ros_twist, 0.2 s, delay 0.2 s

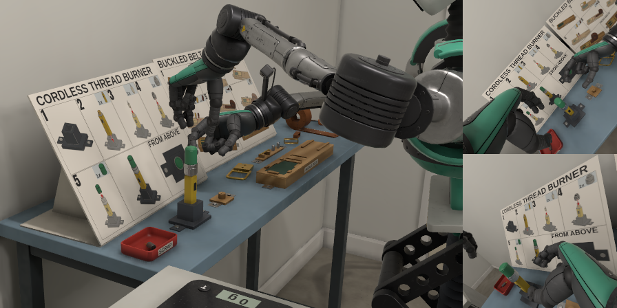R 519 44 127, 2 90 -44, 100 -3 -1, 46, tips 15 16 124, 24 78 126, 7 77 125, -10 40 65, -22 39 59. L 489 194 220, 4 0 -100, -90 44 -3, 47, tips 14 -16 125, 24 -77 126, 6 -78 126, -10 -40 65, -21 -39 60. Camera 92 1262 530, 28 -91 -31, -95 -31 3

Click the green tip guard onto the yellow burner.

right_twist: {linear: {x: 0.001, y: -0.003, z: 0.002}, angular: {x: 0.00, y: 0.00, z: 0.00}}
right_gripper: {position: 0.046}
right_thumb: {thumb_x: 0.000, thumb_y: 0.000, thumb_z: 0.000}
right_index: {index_x: 0.000, index_y: 0.000, index_z: 0.000}
right_middle: {middle_x: 0.000, middle_y: 0.000, middle_z: 0.000}
right_ring: {ring_x: 0.000, ring_y: 0.000, ring_z: 0.000}
right_little: {little_x: 0.000, little_y: 0.000, little_z: 0.000}
left_twist: {linear: {x: -0.002, y: 0.002, z: 0.001}, angular: {x: 0.01, y: 0.01, z: 0.02}}
left_gripper: {position: 0.047}
left_thumb: {thumb_x: 0.000, thumb_y: 0.000, thumb_z: 0.000}
left_index: {index_x: 0.000, index_y: 0.000, index_z: 0.000}
left_middle: {middle_x: 0.000, middle_y: 0.000, middle_z: 0.000}
left_ring: {ring_x: 0.000, ring_y: 0.000, ring_z: 0.000}
left_little: {little_x: 0.000, little_y: 0.000, little_z: 0.000}
